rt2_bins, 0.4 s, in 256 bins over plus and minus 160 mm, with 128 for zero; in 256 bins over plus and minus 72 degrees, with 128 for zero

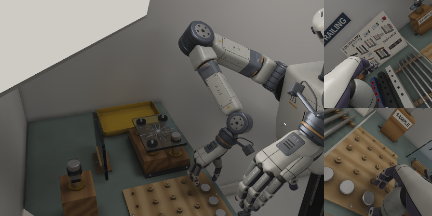R 418 -38 856, 0 0 -100, 100 -5 0, 45, tips 15 17 124, 24 77 125, 6 77 125, -10 41 66, -22 39 60. L 460 305 1137, 0 0 -100, -100 0 0, 96, tips 15 12 123, 21 -106 124, 4 -106 125, -13 -107 122, -28 -104 102. Base. Camera 798 692 1596, -26 -83 -50, -96 30 0

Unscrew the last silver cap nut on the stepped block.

0 135 103 187 128 128 72 135 128 128 128 128 128 128 128 128 128 128 128 128 128 128 128 128 128 128 128 128 128 0 128 128 128 128 128 128 128 128 128 128 128 128 128 128 128 128 128 128
